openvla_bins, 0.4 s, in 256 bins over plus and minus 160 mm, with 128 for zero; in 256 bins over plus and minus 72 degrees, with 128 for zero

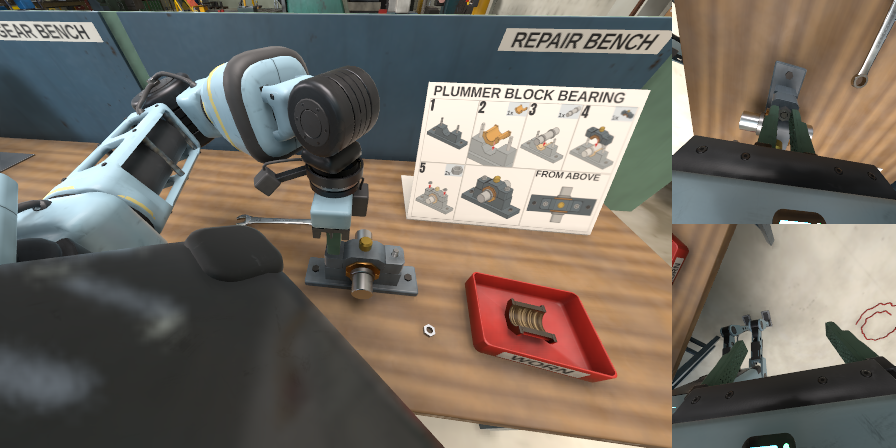R 393 270 -50, 0 69 73, 69 53 -50, 110. L -2 30 377, 0 68 73, 8 -73 68, 16. Base. Head 46 47. Camera 404, 0 -69 -73

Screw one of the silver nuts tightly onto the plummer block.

128 128 128 128 128 128 255 128 128 128 128 144 144 72 128 128 128 128 128
